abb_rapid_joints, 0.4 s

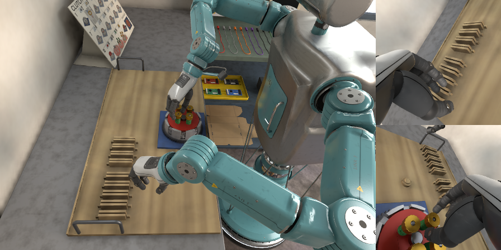R joints 110 17 -102 110 62 -56 64, 468 58 964, 2 3 -100, 75 67 4, 16, tips 12 25 124, 17 69 126, 6 44 74. L joints 83 71 -68 104 82 -61 6, 539 338 975, 0 1 -100, -90 44 0, 25, tips 15 -27 124, 24 -67 125, 6 -67 125. Torso joints 261. Base. Camera 508 676 1552, -8 -69 -72, -100 4 8
T_ROB_R: MoveAbsJ [109.9,17.1,-101.9,109.7,61.7,-55.7,63.5], vmax, fine, tool0;
T_ROB_R: g_MoveTo 16.2;
T_ROB_R: Set_thumb [12.1,24.9,123.7];
T_ROB_R: Set_index [17.1,68.6,125.8];
T_ROB_R: Set_middle [6.2,43.5,73.9];
T_ROB_L: MoveAbsJ [83.1,70.7,-67.7,103.7,82.0,-61.3,6.1], vmax, fine, tool0;
T_ROB_L: g_MoveTo 25.1;
T_ROB_L: Set_thumb [15.3,-26.7,124.3];
T_ROB_L: Set_index [24.0,-66.8,125.2];
T_ROB_L: Set_middle [6.3,-66.8,124.9];
Set_torso [261.2];
Set_base [0.0,0.0,0.0];

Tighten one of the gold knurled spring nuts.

T_ROB_R: MoveAbsJ [109.9,17.2,-101.9,109.7,61.7,-55.6,63.4], vmax, fine, tool0;
T_ROB_R: g_MoveTo 1.6;
T_ROB_R: Set_thumb [-1.0,35.1,123.2];
T_ROB_R: Set_index [30.0,58.1,125.0];
T_ROB_R: Set_middle [6.1,43.5,73.9];
T_ROB_L: MoveAbsJ [83.2,70.5,-67.8,103.6,81.9,-61.3,6.1], vmax, fine, tool0;
T_ROB_L: g_MoveTo 25.5;
T_ROB_L: Set_thumb [15.0,-26.4,124.3];
T_ROB_L: Set_index [24.0,-66.9,125.2];
T_ROB_L: Set_middle [5.8,-66.4,124.8];
Set_base [-0.1,-0.1,0.0];
